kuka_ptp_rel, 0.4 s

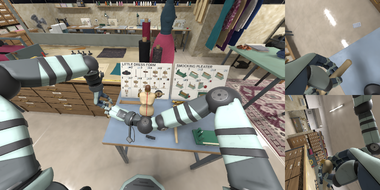R joints 109 7 50 117 -40 36 -109, 410 196 212, 51 65 -57, -4 67 74, 16, tips 13 24 104, 21 54 106, 6 53 105, -8 34 48. L joints 139 29 37 91 68 -53 70, 475 224 197, 6 -65 -75, 39 -68 62, 12, tips 13 -26 104, 20 -50 105, 6 -51 105, -8 -36 47. Torso joints 732. Base. Head 5 44. Camera 137 8 619, 71 6 -70, 8 -100 0

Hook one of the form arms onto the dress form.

R: GRIP(1.3)
R: SET_thumb({thumb_x 0.9, thumb_y 2.1, thumb_z -1.1})
R: SET_index({index_x -1.0, index_y -0.9, index_z -0.8})
R: SET_middle({middle_x -0.7, middle_y -1.4, middle_z -0.9})
R: SET_ring({ring_x 0.0, ring_y 1.3, ring_z -1.3})
L: GRIP(14.1)
L: SET_thumb({thumb_x -0.7, thumb_y 17.9, thumb_z 6.0})
L: SET_index({index_x 1.5, index_y -7.8, index_z 2.3})
L: SET_middle({middle_x 1.0, middle_y -11.0, middle_z 4.9})
